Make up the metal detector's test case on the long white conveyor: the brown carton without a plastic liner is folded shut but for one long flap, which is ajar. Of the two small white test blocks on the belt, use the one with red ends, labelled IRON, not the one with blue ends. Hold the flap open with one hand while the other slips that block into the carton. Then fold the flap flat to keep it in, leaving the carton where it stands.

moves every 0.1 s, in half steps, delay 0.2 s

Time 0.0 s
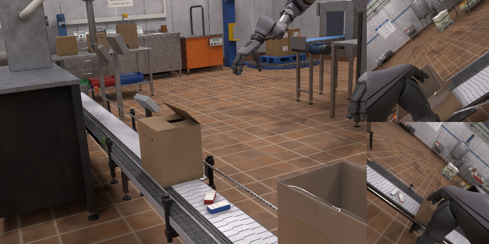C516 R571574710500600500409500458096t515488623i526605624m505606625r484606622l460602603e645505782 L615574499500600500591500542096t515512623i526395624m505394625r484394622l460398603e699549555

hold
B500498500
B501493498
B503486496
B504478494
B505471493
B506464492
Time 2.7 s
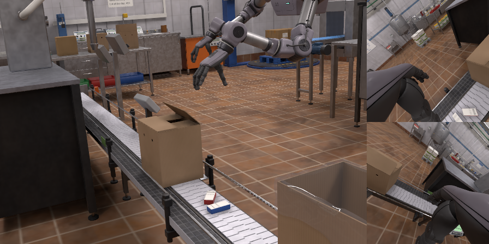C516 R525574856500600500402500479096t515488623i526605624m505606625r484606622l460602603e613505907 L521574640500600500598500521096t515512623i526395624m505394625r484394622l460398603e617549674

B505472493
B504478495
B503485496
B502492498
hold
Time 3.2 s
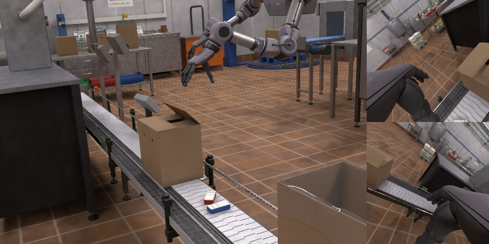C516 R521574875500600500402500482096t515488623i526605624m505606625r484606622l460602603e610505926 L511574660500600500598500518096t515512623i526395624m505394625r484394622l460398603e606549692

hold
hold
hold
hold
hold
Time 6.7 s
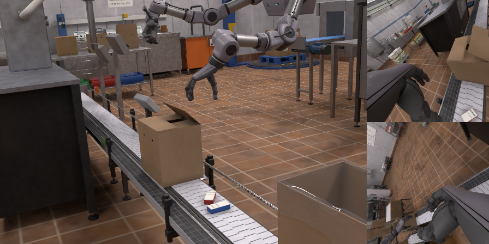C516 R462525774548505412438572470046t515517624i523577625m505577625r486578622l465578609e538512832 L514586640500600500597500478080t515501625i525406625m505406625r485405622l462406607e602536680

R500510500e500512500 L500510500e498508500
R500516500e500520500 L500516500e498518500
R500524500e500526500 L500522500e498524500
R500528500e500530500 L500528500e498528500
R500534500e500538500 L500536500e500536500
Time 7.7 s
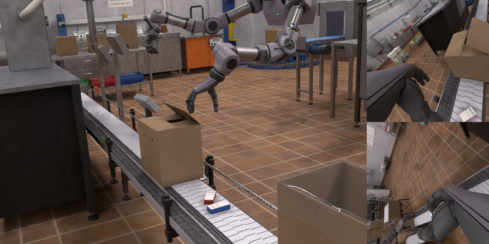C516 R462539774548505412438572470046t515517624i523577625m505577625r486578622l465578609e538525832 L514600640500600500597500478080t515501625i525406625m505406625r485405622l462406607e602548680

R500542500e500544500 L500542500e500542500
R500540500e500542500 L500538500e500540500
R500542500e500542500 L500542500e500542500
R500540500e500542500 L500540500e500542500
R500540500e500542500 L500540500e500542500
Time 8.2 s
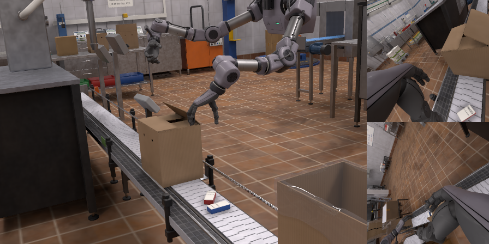C516 R463551774548505412438572470046t515517624i523577625m505577625r486578622l465578609e538536832 L514612640500600500597500478080t515501625i525406625m505406625r485405622l462406607e602560680

R500538500e500540500 L500538500e500540500
R500542500e500540500 L500542500e498540500
R500542500e500542500 L500542500e498540500
R500540500e500542500 L500540500e500540500
R500538500e500540500 L500538500e500540500
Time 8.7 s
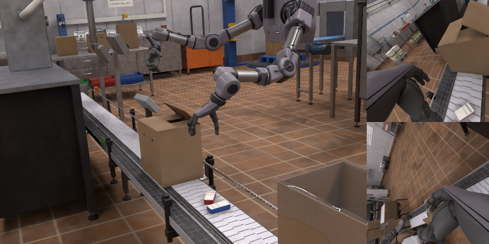C516 R463563774548505412438572470046t515517624i523577625m505577625r486578622l465578609e538547832 L514623640500600500597500478080t515501625i525406625m505406625r485405622l462406607e602571680

R500538500e500538500 L500538500e500538500
R500538500e500538500 L500538500e500540500
R500540500e500540500 L500540500e500540500
R500538500e500540500 L500538500e500540500
R500542500e500542500 L500542500e500540500
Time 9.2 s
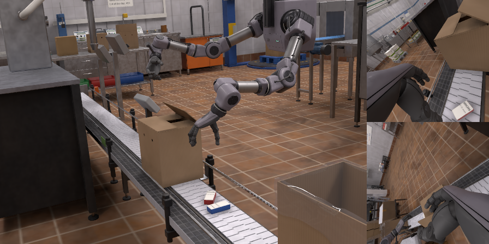C516 R463573774548505412438573470046t515517624i523577625m505577625r486578622l465578609e538558832 L514634640500600500597500478080t515501625i525406625m505406625r485405622l462406607e602582680

R500542500e500540500 L500542500e500540500
R500540500e500538500 L500540500e500540500
R498536500e500540500 L500536500e500540500
R500540500e500542500 L500538500e500542500
R500542500e500542500 L500542500e500540500
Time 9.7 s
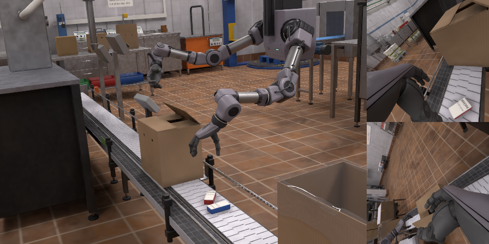C516 R463585774548505412438572470046t515517624i523577625m505577625r486578622l465578609e538569832 L514645640500600500597500478080t515501625i525406625m505406625r485405622l462406607e602593680

R500542500e500542500 L502542500e500540500
R500538500e500540500 L500538500e500540500
R500540500e500542500 L500542500e498540500
R500540500e500542500 L500542500e498540502
R500540500e500542500 L500540500e500540500
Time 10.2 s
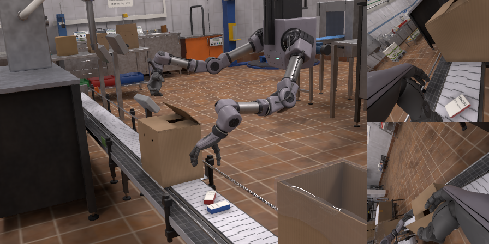C516 R463595774548505412438572470046t515517624i523577625m505577625r486578622l465578609e538581832 L514656640500600500597500478080t515501625i525406625m505406625r485405622l462406607e602604680

R500538500e500540500 L500538500e500540500
R500542500e500542500 L500540500e500542500
R500542500e500542500 L500540500e500540500
R500542500e500542500 L500542500e498542500
R500538500e500540500 L500540500e500540500
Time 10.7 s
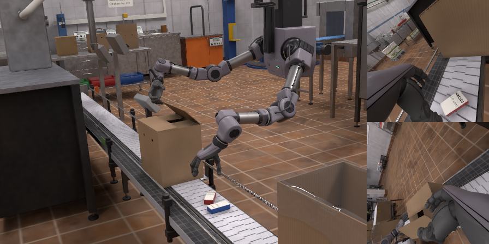C516 R463607774548505412438572470046t515517624i523577625m505577625r486578622l465578609e538592832 L514667640500600500597500478080t515501625i525406625m505406625r485405622l462406607e602615680

R500536500e500540500 L500538500e500540500
R500532500e500540500 L500532500e502540498
R500524500e500532500 L500522500e502532498
R500516500e500522500 L500516500e500522500
R498508500e500510500 L500510500e500510500
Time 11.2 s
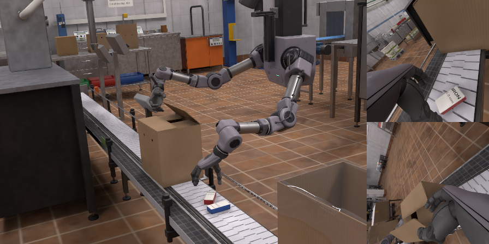C516 R463616774548505412438572470046t515517624i523577625m505577625r486578622l465578609e538603832 L514677640500600500597500478080t515501625i525406625m505406625r485405622l462406607e602626680

R498504500
hold
hold
R509502484498500502500t500501500i500499500m500499500r500499500l500499500 L500522498i500502500m500501500r500501500l500501500
R516502469t500505500i500496500m500496500r500495500l501496500 L498542496500500498500t500497500i499506500m500505500r500505500l501504501
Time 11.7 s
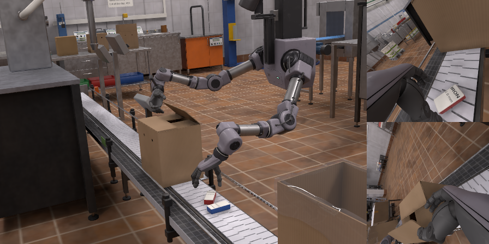C516 R462618774548505412438572470046t515517624i523577625m505577625r486578622l465578609e538605832 L514679640500600500597500478080t515501625i525406625m505406625r485405622l462406607e602629680

R520502461i500495500m500495500l501495500 L498550496i499506500l501503501
R518502459t500505500i500495500m500495500r500495500l501495500 L496548496i499506500m500505500r500505500l501503501
R518502463t500504500i500495500m500495500r500495500l501495500 L498546498t500497499i499506500m500505500r500505500l501505501
R516504471t500504500i500495500m500495500r500495500l501495500 L500538498i499506500m500505500r500505500l502508501
R513502475t500504500i500495500m500495500r500495500l501495500 L500534500t500496500i499506500m500505500r500505500
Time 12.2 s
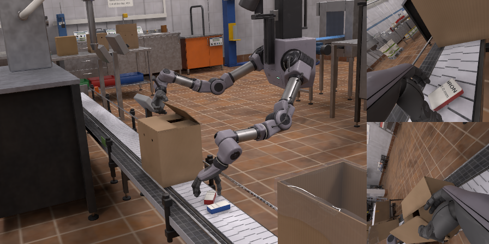C516 R467618765548505412437572470036t515522625i523572625m505572625r487572622l466573609e541610827 L514690639500600500597500478071t515498625i524413625m505411625r485411622l463410609e598629682

R511502479t500504500i500495500m500495500r500495500l501495500 L500526500t500494500i499505500m500505500r500505500l501505500
Rt500505500i500495500m500495500r500495500l501495500 L500514500t500494500i499505500m500505500r500505500l501505500
Rt500505500i500495500m500495500r500495500l501495500 Lt500495500i500505500m500505500r500505500l501505500
Rt500505500i500495500m500495500r500494500l501495500 Lt500495500i500505500m500505500r500505500l501505500
R500500500t500505500i500495500m500495500r500494500l501495500 Lt500495500i500505500m500505500r500505500l501505500
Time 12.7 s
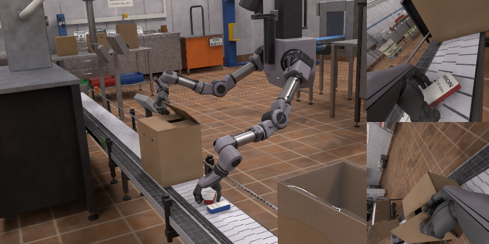C516 R469619760548505412437572470022t515528625i522565625m505564625r488565622l468565609e543613823 L514696639500600500597500478056t515491624i523421625m505419625r486419622l465421609e594627684

Rt500505500i500495500m500495500r501494500l501495500 Lt500495500i500504500m500505500r500505500l501505500
Rt500505500i500495500m500495500r501494500l501495500 Lt499495500i500504500m500505500r500505500l501505500
Rt500505500i500495500m500495500r501494500l501495500 Lt499495500i500504500m500505500r500505500l501505500
Rt500505500i499495500m500495500r501494500l501495500 Lt500495500i500504500m500505500r500505500l501505500
Rt500506500i499494500m500495500l501495500 Lt500495500i500504500m500505500r500505500l501505500
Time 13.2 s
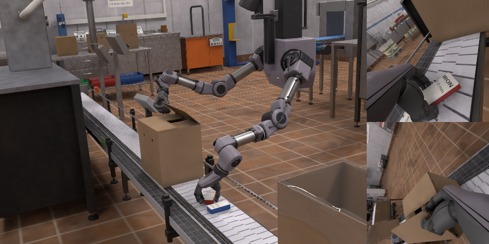C516 R469619760548505412437572470008t515535625i521557625m505557625r488556622l470558609e543613823 L514696639500600500597500478042t515484624i523428625m505427625r487426622l467428609e594627684

Rt500506500m500496500 Lt500501500i500499500m500505500r500505500l501505500
Rt500507497i500497498m500499499r500498499l501496500 Lt500496500i500501500m500501500r500505500l500502500
Rt501513495i500495497m500498498r500497498 Lt501489498i500504499m500501499
Rt502518492i499492496m500497497r500496498 Lt501481496i499508498m500502498
Lt501482496i499509498m500504498
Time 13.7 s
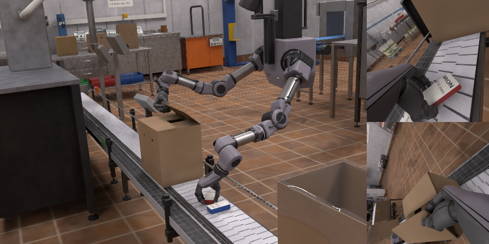C516 R469619760548505412437572470000t515538625i521553626m505553626r489552622l471551610e543613823 L514696639500600500597500478038t515483625i523429625m505430626r487434622l468434609e594627684

Ri499491497m500495498r500497499l500498499 Lt502483497i499511498m500507498r500501500l500501500
R500498500500502502500i499490496l500497499 L500496500m500508498r500502500
R504494502496502508500 L500476500
R510490505491500516500l500499500 L500452500l500501500
R516488507489500525500 L500430504498500500500
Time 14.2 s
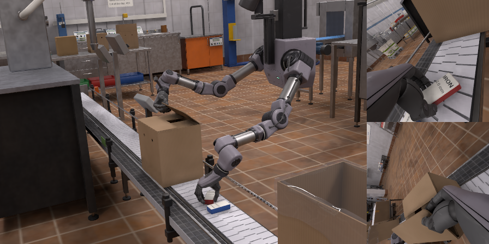C516 R469618760547505412436570470000t515539624i521553625m505553625r489551622l471550609e544614823 L514695639500600500597500478035t514480624i523430626m505430625r488436622l468435609e594627683

R520484509484500533500 L497414510498504502500
R523480511480500541500 L493400524494512506500
R527480513478500547500 L490394542488518507500
R533484516477500549500 L487392555484524509500
R535490518477500549500 L485392565481528511500
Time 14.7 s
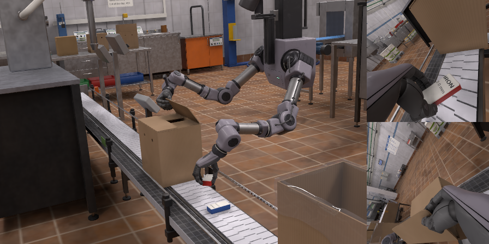C516 R475614762545506411418543461000t515539624i521553625m505552625r489551622l471550609e550625826 L513673642497600495596501472035t515480624i523430626m505430625r488437622l468436609e603630680

R535492518475500551500 L482390567481530513500
R535498518475498551500 L480388567481530513500
R535504520475498551500 L482388567481530513500
R535508520475500551500 L482388567481530513500
R535514518478500547500 L485388565481530511500
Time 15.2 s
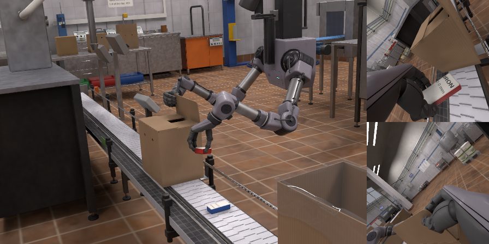C516 R484611767542507410410492457000t516539624i521553625m505552625r489551622l471549609e561638832 L508643659483596479585504448035t515480624i523430626m505430625r488437622l468436609e604631681

R533518518478500545500 L483388565481530511500
R527520513480500541500 L480398569481528511500
R523522511482500539500 L476408579483528511500
R517524511484498533500 L465444594487524509500
R516524509486500529500 L456478608494520508500
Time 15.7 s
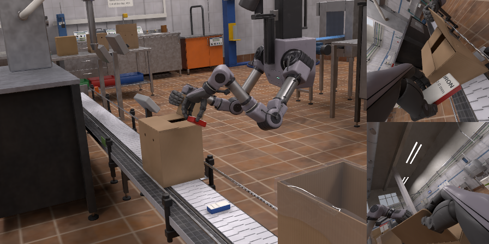C516 R493614771539506408424446464000t516540624i521553625m505552625r489551622l471549609e569645839 L503613677465589469568501426035t515480624i523430626m505430625r488437622l468436609e589627688

R512522509489500527500 L456500612496518506500
R510520507491500522500t501516494l500498499 L459506604498516504500
R508516504493498518500 L461508594498514502500
R506514502493498514500 L463506588498512504500
L468506580498510504500
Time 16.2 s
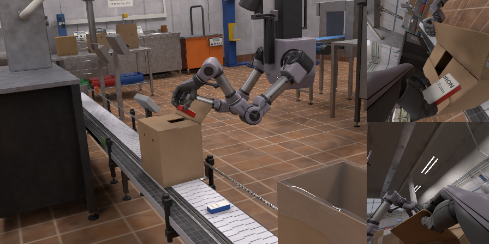C516 R497618773538504407441424473000t516539624i521553625m505553625r489552622l471550610e569645843 L491609705455585472553500415035t515480624i523430626m505430625r488437622l468436609e572627715

R500508500500500500500 L472506571498510502500
L475506563498510502500
L477504555500508504500
R498504498 L480502547500508504500
L484502537
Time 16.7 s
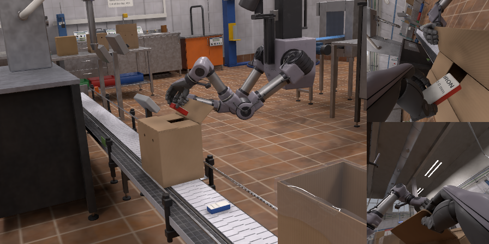C516 R498619774538504407445420475000t516539624i521553625m505553625r489552622l471550609e569645843 L482611725450583474545499411035t515480624i523430626m505430625r488437622l468436609e567624736

L491502520500502500500
L498500506500502500500
hold
hold
L500500500
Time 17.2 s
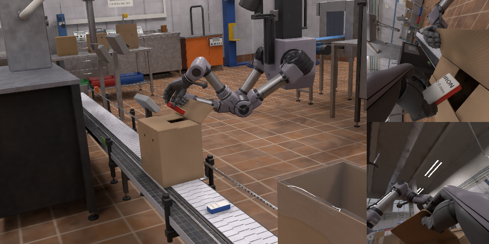C516 R498618774538504407445420475000t516539624i521553625m505553625r489552622l471550609e569645843 L479611732448582476542500409035t515480624i523430626m505430625r488437622l468436609e566623742

hold
L500510500500498500500
L500528500
L500540502500498500500
L502544502500498500500
L500544500
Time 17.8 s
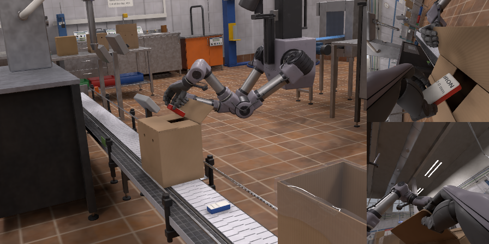C516 R498618774538504407445420475000t516539624i521553625m505553625r489552622l471550609e569645843 L479615732448582476543500410035t515480624i523430626m505430625r488437622l468436609e568624743

L500540500
L500532498
L502526500
L500518500
L500508500m500506498
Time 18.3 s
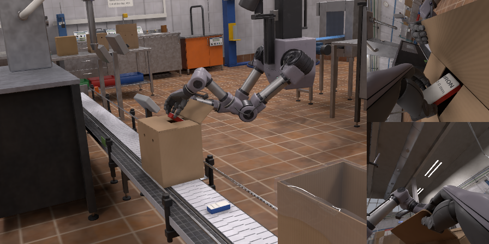C516 R498618774538504407445420475000t516539624i521553625m505553625r489552622l471550609e569645843 L479626732449582475543500410035t515480624i523430626m505430625r488437622l468436609e572630744

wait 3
Lt501487498i499508498m500504499
Lt500496500i500503500m500501500
Lt500501500i500499500m500499500
Lr500499500l500499500
Li500499500m500499500r500498500l500498500
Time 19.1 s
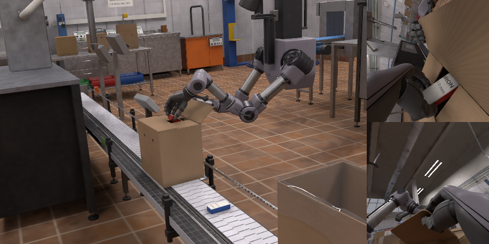C516 R498618774538504407445420475000t516539624i521553625m505553625r489552622l471550609e569645843 L479627732449582475543500410036t515481624i523430626m505430625r488437622l468436609e573631744

Lt500501500i500499500m500499500
Rt501515495i499492497r500496498l501498499 Lt500503500i500497500m500497500r500496500l499496500
Lt500505500i501493500m500493500r499492500l498492500
Lt500503500r499489500l498490500
Lt500501500r499489500l498490500
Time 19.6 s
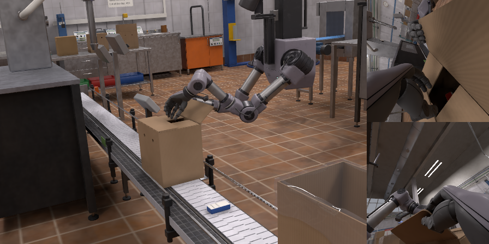C516 R498618774538504407445420475000t515539624i521553625m505552625r489552622l471550609e569645843 L479627732449582475543500410040t515483625i523428626m505428625r488434622l468433609e573631744

hold
Lr500497500
Lt500499500
hold
hold
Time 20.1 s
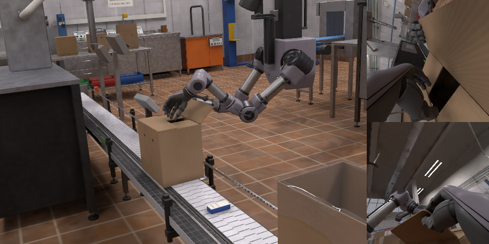C516 R498618774538504407445420475000t515539624i521553625m505552625r489551622l471550609e569645843 L479627732449582475543500410049t515485624i523422626m505421625r486421622l465421609e573631744

R494498496507500488500 L500482500
R488492493511500477500 L500462500
R480486491516500465500t501516494r500497499l502498499 L500448498500500498500
R473482487520500455500l502498499 L498442498502500496500
R465482484527500445500l502498499 L498444498502498494500
R461484482529500439500l502498499 L498450498502498492500
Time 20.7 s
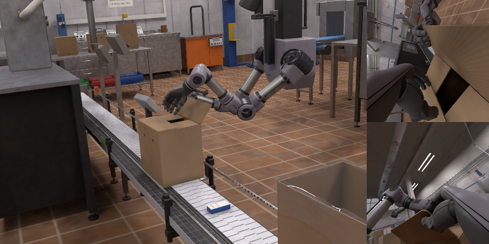C516 R495616772539505408432434468000t515539624i521553625m505552625r489552622l471551609e569645842 L479619732449583475543500410048t515485624i523422626m505421625r486421622l465421609e570627744

R457488480531500436500r500496498l502499499 L500456498505500490500
R453492478532502434500l502498499 L500462498505500490500
R453500478532502434500l502499499 L498470500504500492500
R455506480531500436500r500497499l502499500 L500476502504500494500
R459512482531500438500l502500500 L502488500
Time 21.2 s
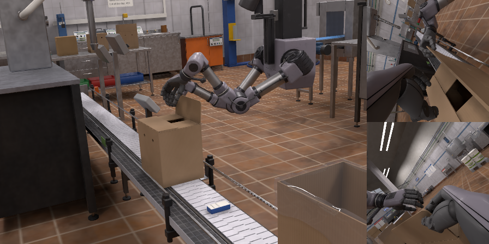C516 R484611767542506410410490457000t515539624i521553625m505552625r489551622l471550609e563640834 L479607732456587478544499410048t515485624i523422626m505421625r486421622l465421609e563618741

R463514484527502443500l502500500 L500498500500500498500
R467516486525502447500
R471518488522500453500
R475518489522500459500
R478516491520500465500
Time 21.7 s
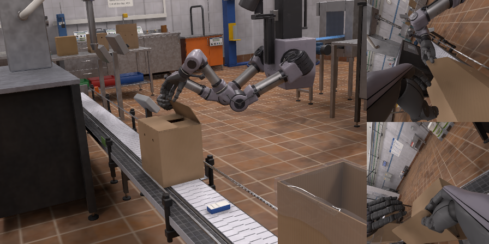C516 R474615762546505411421548462000t515539624i521553625m505552625r489551622l471550609e551626826 L479604732458588479544499410048t515485624i523422626m505421625r486421622l465421609e561615739

R484514493516500469500
R488512493511500475500
R492508496507500486500
hold
hold
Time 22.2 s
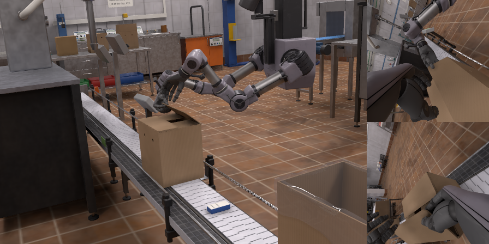C516 R469619760548504412439574470000t515539624i521553625m505552625r489551622l471551609e543613823 L479604732458588479544499410048t515485624i523422626m505421625r486421622l465421609e561615739

hold
Rt501508497i500496498m500498499r500498499l499500500
Rt500499500i500499500m500499500r500499500
Ri500501500m500501500r500501500
Rl500501500
Rt500500499i500501500m500502500r500502500l500502500
Rt500499500i500502500m500502500r500502500
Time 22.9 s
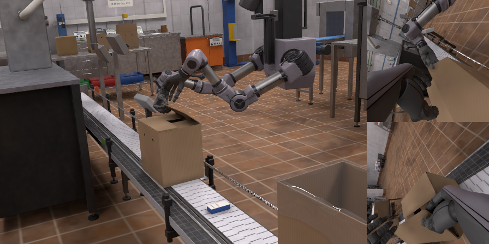C516 R469619760548504412439574471001t515537625i521554626m505553625r489552622l471551609e543612823 L479604732458588479544499410048t515485624i523422626m505421625r486421622l465421609e561615739

Rt500495500i501506500m500505500r500505500l499505500
Rt500492500i501509500m500509500r499511500l498508500
Rt500494500r499508499
Rt500497500r499506500l499507500
Ri500501500l499506501
hold
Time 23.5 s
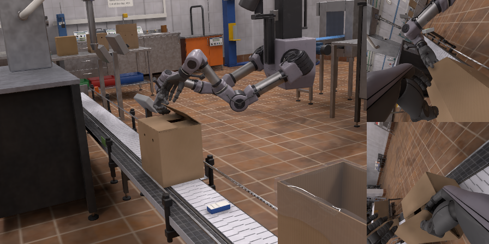C516 R469619760548504412440574471017t515531624i522562625m505562625r488562622l469559609e543612823 L479604732458588479544499410048t515485624i523422626m505421625r486421622l465421609e561615739

L502500500
L502504500
L504508502
L506512504
R495500510 L506516504
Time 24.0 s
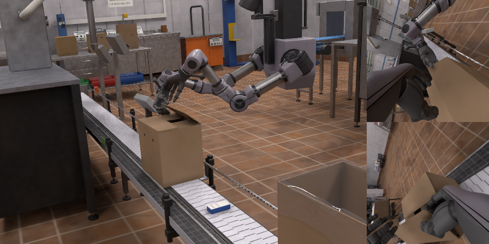C516 R469619760548504412440574471019t515530624i522563626m505563625r488563622l468564610e543612823 L480605732458588479544499410048t515485624i523422626m505421625r486421622l465421609e561615739

R484498529 L506520504
R477494551 L506524504
R478490567 L504528504
R494486572 L500532502
R514480569 L494534498
